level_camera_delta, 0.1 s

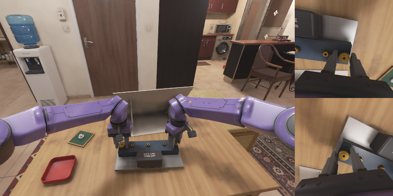R 129 502 444, 0 100 0, -79 0 -61, 35. L -118 502 431, 0 100 0, -100 0 -2, 35. Base. Camera 569, 0 50 86, 100 0 0

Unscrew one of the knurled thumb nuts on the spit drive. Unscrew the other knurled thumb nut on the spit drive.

R500500500501514500500 L500499500500514500500 B500500500
